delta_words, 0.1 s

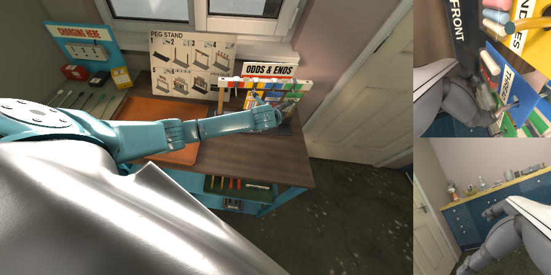R 500 502 -233, 45 34 83, 89 -25 -38, 96, tips 15 -12 123, 21 106 124, 4 106 125. L 312 452 450, 80 -5 59, -2 -100 -6, 30, tips 14 -16 124, 15 -78 126, 6 -44 66. Base. Head 38 55. Camera 602, 0 82 57, 100 0 0

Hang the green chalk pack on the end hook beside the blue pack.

R right 0 L down 1 tipaway 0 close 15t500498500i501503500m500500501 B500500500 E499500
